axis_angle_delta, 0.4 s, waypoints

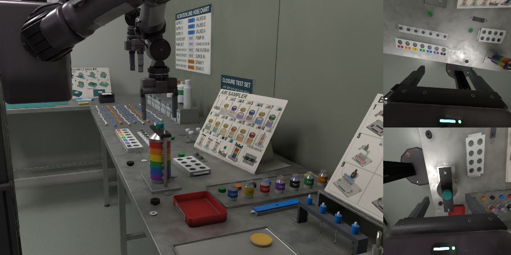R 394 -117 239, 0 0 -100, 100 -9 0, 90. L 435 271 366, 0 0 -100, 0 -100 0, 110. Base. Camera 22 -1150 454, 42 88 -23, 90 -43 1

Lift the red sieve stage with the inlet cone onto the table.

right position: 0.1 0.1 -9.0
left position: 0.0 0.0 0.0; rotation: 0.13 -0.99 -0.02 0.1
base: 0.0 0.0 0.0
